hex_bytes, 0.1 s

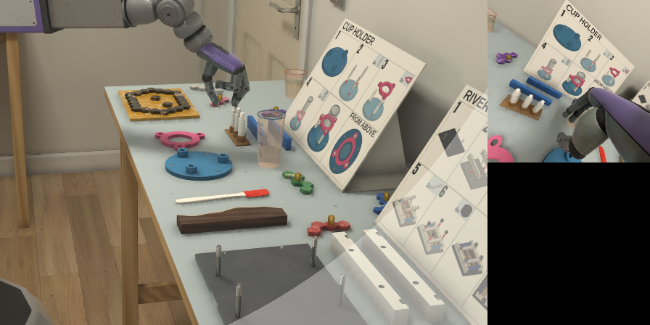R -17 536 1706, 0 100 0, 100 0 2, 27, tips 15 27 122, 24 68 123, 6 69 123, -9 31 79, -18 32 71. Base. Camera 659, 2 37 93, 100 -4 0

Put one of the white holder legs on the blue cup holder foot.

8BF89881D800800800B71800800800800800800800800800800800800800800800800800800
